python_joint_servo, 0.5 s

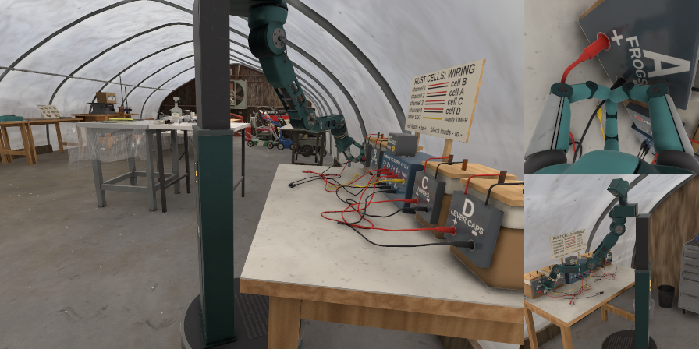R joints -25 34 61 2 -62 96, 656 168 70, 58 -41 -70, -4 -88 48, 1, tips 0 -10 137, 5 3 134, -9 5 138. Torso joints 710. Base. Camera -244 -926 327, 31 92 -25, 95 -32 2
arm.servo_j([-0.430, 0.591, 1.056, 0.030, -1.087, 1.670])
arm.gripper.move(0.001)
arm.move_thumb(0.000, -0.010, 0.137)
arm.move_index(0.005, 0.003, 0.134)
arm.move_middle(-0.009, 0.005, 0.138)
torso.move(0.710)
base.move(0.000, 0.000, 0.000)

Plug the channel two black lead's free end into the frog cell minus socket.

arm.servo_j([-0.437, 0.580, 1.075, 0.024, -1.095, 1.678])
arm.gripper.move(0.000)
arm.move_thumb(0.000, -0.001, 0.130)
arm.move_index(-0.002, -0.001, 0.129)
arm.move_middle(0.002, -0.002, 0.128)
base.move(0.000, 0.000, -0.001)
